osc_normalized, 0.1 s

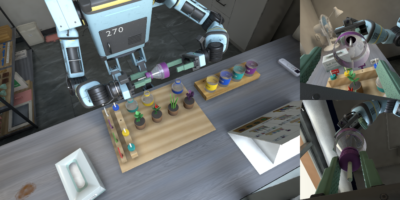R 467 -27 290, 1 100 1, -100 1 0, 32. L 470 102 291, 0 -100 1, -86 0 -50, 90. Base. Camera 960 -186 841, -56 18 -81, 40 91 -7

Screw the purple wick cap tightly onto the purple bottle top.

[0.000, 0.000, 0.000, 0.000, 0.000, 0.000, 0.49, -0.005, -0.021, -0.001, 0.009, -0.001, 0.000, -0.64, 0.000, 0.000, 0.000]
